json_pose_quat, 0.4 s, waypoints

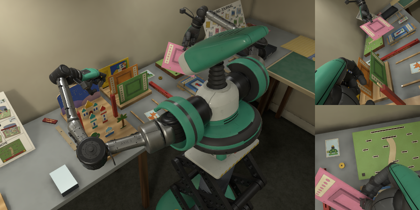R 520 -290 217, -30 64 -71, 67 -38 -64, 0, tips 14 41 124, 23 51 125, 6 52 125, -10 42 57, -22 42 51. L 477 290 261, 7 -26 -96, -23 94 -26, 17, tips 17 -24 107, 17 -69 108, 6 -43 74, -10 -41 66, -21 -39 60. Base. Camera -374 664 992, 56 -47 -68, -65 -76 0
{"right": {"position": [0.520, -0.290, 0.217], "rotation": [0.384, -0.832, -0.400, -0.002], "gripper": 0.000, "thumb": [0.014, 0.041, 0.124], "index": [0.023, 0.051, 0.125], "middle": [0.006, 0.052, 0.125], "ring": [-0.010, 0.042, 0.057], "little": [-0.022, 0.042, 0.051]}, "left": {"position": [0.477, 0.290, 0.261], "rotation": [0.017, -0.120, 0.984, -0.132], "gripper": 0.017, "thumb": [0.017, -0.024, 0.107], "index": [0.017, -0.069, 0.108], "middle": [0.006, -0.043, 0.074], "ring": [-0.010, -0.041, 0.066], "little": [-0.021, -0.039, 0.060]}, "base": [0.000, 0.000, 0.000]}

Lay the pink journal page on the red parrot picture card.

{"right": {"position": [0.460, -0.334, 0.167], "rotation": [0.533, -0.815, -0.224, 0.004], "thumb": [0.020, 0.076, 0.104], "index": [0.018, 0.033, 0.116], "middle": [0.004, 0.035, 0.114], "ring": [-0.011, 0.043, 0.057]}, "left": {"middle": [0.006, -0.043, 0.073]}}
